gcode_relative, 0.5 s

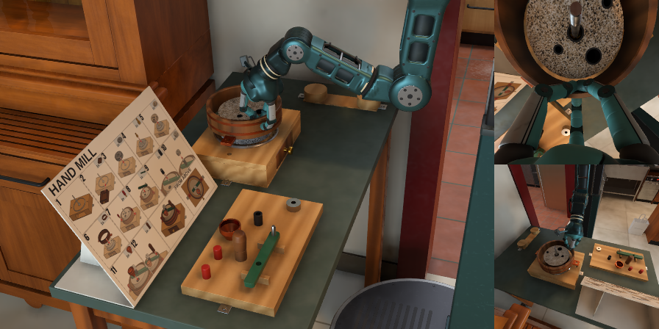R 444 33 941, 16 -17 -97, -94 -34 -9, 2, tips 0 -5 150, 5 3 152, -15 9 151. Base. Camera -81 1331 1785, 33 -75 -57, -93 -36 -6

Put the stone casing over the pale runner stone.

G91 G1 X-0.3 Y0.1 Z-28.3 A0.0 B0.0 C0.0 S60.3
